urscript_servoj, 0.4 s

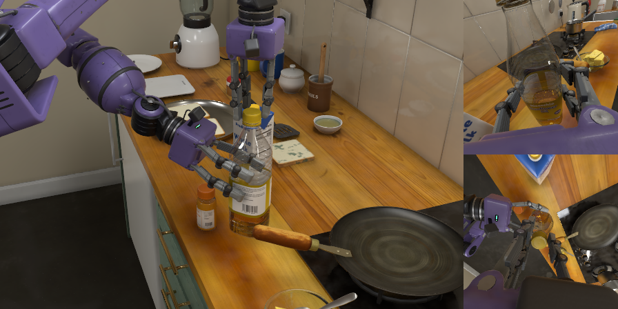R joints 129 29 97 108 70 90 65, 338 -549 312, 0 0 -100, 10 -100 0, 34. L joints 113 -5 -97 78 -7 -16 -77, 325 -545 162, 0 -94 -34, -100 0 0, 74. Torso joints 479. Camera -584 -923 763, 79 36 -49, 42 -91 0
servoj([2.2507, 0.4986, 1.6917, 1.8900, 1.2244, 1.5643, 1.1319]) # right
rq_move(187) # right
servoj([1.9708, -0.0930, -1.6917, 1.3529, -0.1303, -0.2811, -1.3459]) # left
rq_move(108) # left
set_torso([0.479])

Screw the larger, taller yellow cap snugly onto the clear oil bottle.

servoj([2.1725, 0.5072, 1.6494, 1.8734, 1.2741, 1.6349, 1.6949]) # right
rq_move(255) # right
servoj([1.9599, -0.0953, -1.6917, 1.3472, -0.1338, -0.2780, -1.3452]) # left
rq_move(115) # left
set_torso([0.481])
